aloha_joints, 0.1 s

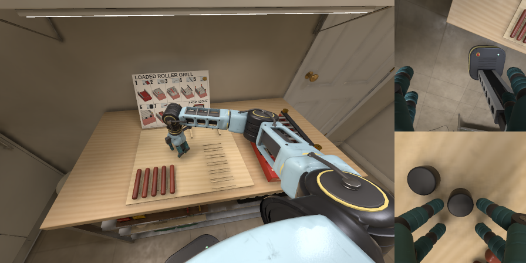R joints 69 34 -78 88 -108 88 37, 511 -142 29, 1 0 -100, -97 -26 -1, 39, tips 18 -28 131, 19 28 131, -19 28 131, -19 -27 131. L joints 7 126 22 106 134 -103 116, 349 340 387, 0 0 -100, 0 -100 0, 112, tips 19 66 131, 19 -66 131, -19 -66 131, -19 66 131. Torso joints 718. Base. Head -28 46. Camera 124 -37 560, 61 -33 -72, -48 -88 0
[0.116, 2.205, 0.383, 1.845, 2.341, -1.803, 2.030, 1.00, 0.019, 0.066, 0.131, 0.019, -0.066, 0.131, -0.019, -0.066, 0.131, -0.019, 0.066, 0.131, 1.203, 0.592, -1.367, 1.530, -1.880, 1.542, 0.651, 0.35, 0.018, -0.028, 0.131, 0.019, 0.028, 0.131, -0.019, 0.028, 0.131, -0.019, -0.027, 0.131, 0.718, 0.000, 0.000, 0.000, -0.495, 0.799]

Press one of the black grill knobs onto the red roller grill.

[0.116, 2.205, 0.383, 1.845, 2.341, -1.803, 2.030, 1.00, 0.019, 0.066, 0.131, 0.019, -0.066, 0.131, -0.019, -0.066, 0.131, -0.019, 0.066, 0.131, 1.202, 0.592, -1.368, 1.526, -1.881, 1.541, 0.648, 0.35, 0.018, -0.028, 0.131, 0.019, 0.028, 0.131, -0.019, 0.027, 0.131, -0.019, -0.028, 0.131, 0.718, 0.000, 0.000, 0.000, -0.494, 0.799]
